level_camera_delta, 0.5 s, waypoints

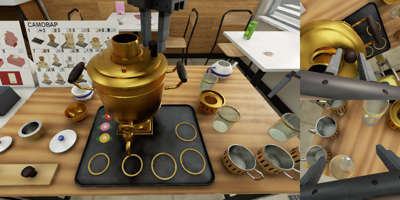R 433 298 260, -44 87 -24, -50 -1 87, 110. L 9 130 310, 0 100 1, 74 0 -67, 34. Base. Head 0 46. Camera 440, 0 72 69, 100 0 0

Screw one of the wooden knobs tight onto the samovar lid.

R500500500500500500501 L500500500500389500485 B500500500
